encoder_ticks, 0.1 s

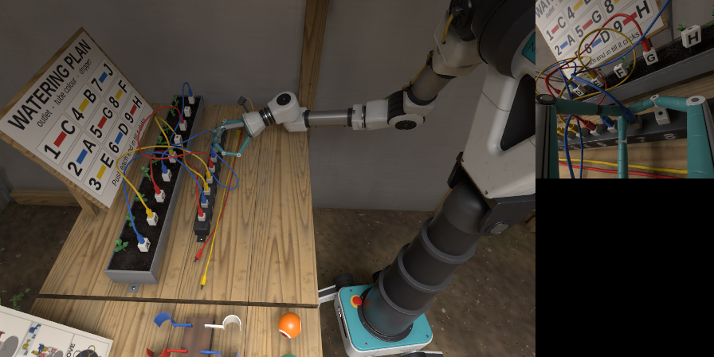R joints -10 24 18 77 -79 31 -112, 582 -452 65, 92 16 -36, -23 -51 -83, 6, tips 0 -8 164, 11 8 168, -7 0 166. Torso joints 487. Base. Camera 473 331 786, -8 -65 -76, -99 11 1
1929,2319,2250,2922,1148,2400,773,6,0,-8,164,11,8,168,-7,0,166,487,0,0,2048

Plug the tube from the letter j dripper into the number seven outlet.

1936,2307,2255,2901,1160,2408,743,0,0,-1,162,-5,-1,157,5,-3,158,487,0,0,2048
